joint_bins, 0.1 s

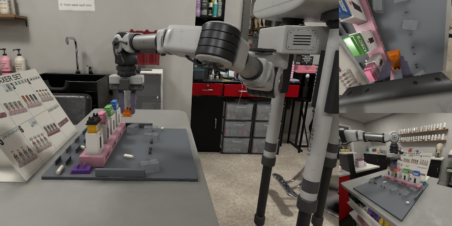R joints -56 109 86 108 71 88 42, 704 -5 150, -1 0 -100, -100 8 1, 25. Torso joints 579. Base. Camera 589 871 379, -3 -96 -26, -100 3 2

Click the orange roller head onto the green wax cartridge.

142 129 130 112 127 131 129 33 128 128 128 128
